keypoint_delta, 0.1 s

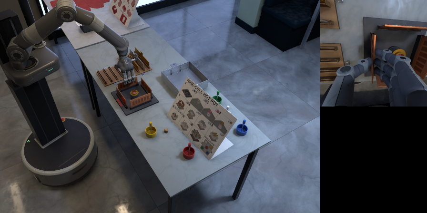R -229 1307 1492, 7 99 -10, 50 -12 -86, 1, tips 0 -14 176, 30 10 178, 0 10 179, -30 11 178. Base. Camera 2199, 0 73 69, 100 0 0

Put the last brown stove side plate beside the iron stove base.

R500500500497501505503500495t500497500i500503500m500503500r500503500 B500500500
